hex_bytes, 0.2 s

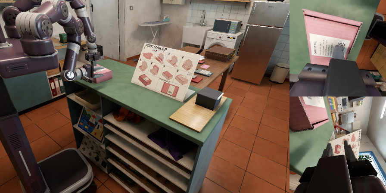R -265 437 1068, 68 15 72, 10 -99 11, 40. L -347 475 1198, 0 100 1, -69 1 -73, 0. Base. Camera 551, 2 50 87, 100 -4 0

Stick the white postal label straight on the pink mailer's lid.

80080080080080080093F8018147CF800800800FFF800800800
